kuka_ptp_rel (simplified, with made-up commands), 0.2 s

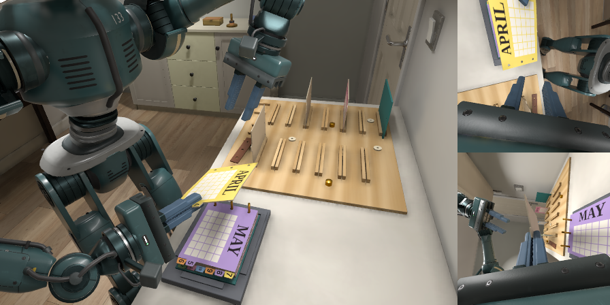R joints 79 55 -114 100 27 43 -69, 453 -84 148, 16 99 0, 34 -6 -94, 2. L joints 116 33 -109 93 -47 81 145, 424 89 248, -27 -26 -93, -96 2 27, 32. Torso joints 423. Base. Camera 768 -346 521, -54 62 -56, 78 63 -6

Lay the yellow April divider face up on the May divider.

R: PTP_REL {A1 -0.07, A2 -0.39, A3 -2.97, A4 -5.21, A5 -0.40, A6 3.50, A7 8.72}
R: GRIP(0.2)
L: PTP_REL {A1 -0.34, A2 -6.73, A3 -1.65, A4 0.98, A5 -6.36, A6 -4.39, A7 2.29}
